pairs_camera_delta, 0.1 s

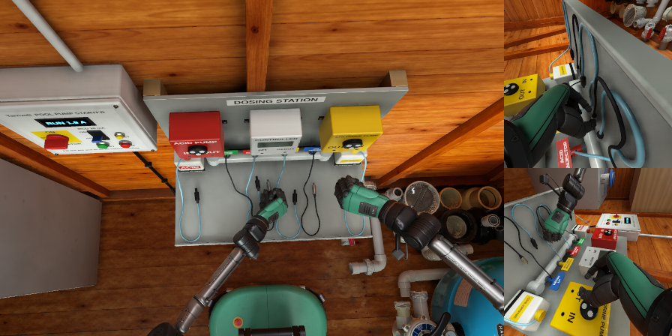R 248 39 922, -4 -57 82, -100 4 -2, 10, tips 15 29 124, 15 65 125, 6 43 74, -10 40 66, -22 39 60. L 61 79 1159, -14 -66 73, -99 15 -5, 7, tips 15 -31 124, 15 -62 125, 6 -44 74, -10 -40 66, -21 -39 59. Camera 1156, 1 -26 -97

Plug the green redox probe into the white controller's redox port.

R: position x=+0 y=+0 z=+0 grip=+1 thumb thumb_x=+0 thumb_y=+0 thumb_z=+0 index index_x=+0 index_y=+0 index_z=+0 middle middle_x=+0 middle_y=+0 middle_z=+0 ring ring_x=+0 ring_y=+0 ring_z=+0 little little_x=+0 little_y=+0 little_z=+0 | L: position x=-1 y=+1 z=+3 rotation rx=+0.5 ry=+1.0 rz=-0.3 grip=-3 thumb thumb_x=+0 thumb_y=-4 thumb_z=+0 index index_x=+0 index_y=+4 index_z=+0 middle middle_x=+0 middle_y=+0 middle_z=-1 ring ring_x=+0 ring_y=+0 ring_z=+0 little little_x=+1 little_y=+0 little_z=-1
